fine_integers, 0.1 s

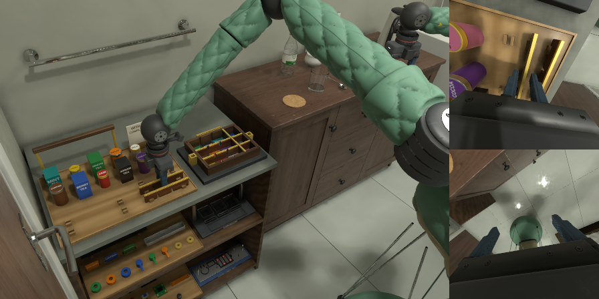R 632 -114 1018, 0 0 -100, 0 -100 0, 110. L 533 752 780, -1 0 -100, -95 -30 1, 24. Base. Camera -303 789 1609, 73 -22 -65, -26 -96 3
63170,-11409,101770,-31415,9,32,11000,53314,75153,77960,25343,-18538,-124,2424,0,0,0

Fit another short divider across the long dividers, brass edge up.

63170,-11389,101773,-31410,9,27,11000,53350,75167,77238,25353,-18554,-110,2424,-2,-1,0
